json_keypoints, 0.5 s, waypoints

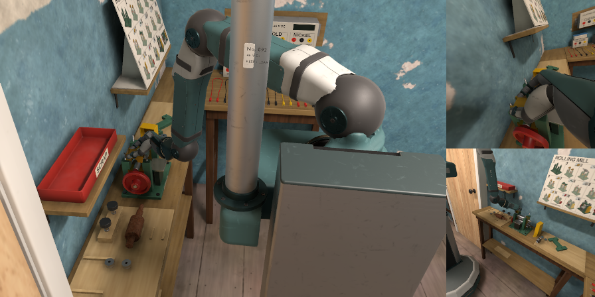R 411 536 169, -8 83 -55, 100 10 0, 13, tips 15 27 124, 15 66 125, 6 45 63. Base. Camera -538 160 890, 81 7 -58, 11 -99 2
{"arm": {"points": [420.7, 436.3, 235.1, 394.7, 534.7, 169.4, 427.8, 537.9, 169.5], "thumb": [14.7, 27.0, 124.0], "index": [15.0, 65.7, 125.3], "middle": [6.1, 44.8, 62.6]}, "base": [0.0, 0.0, 0.000]}

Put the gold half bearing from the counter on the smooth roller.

{"arm": {"points": [421.2, 435.2, 229.8, 402.0, 534.1, 163.9, 421.9, 536.1, 164.0], "thumb": [20.5, 69.0, 104.0], "index": [23.6, 24.9, 103.3], "middle": [6.1, 44.6, 63.2]}, "base": [0.1, 0.0, 0.000]}
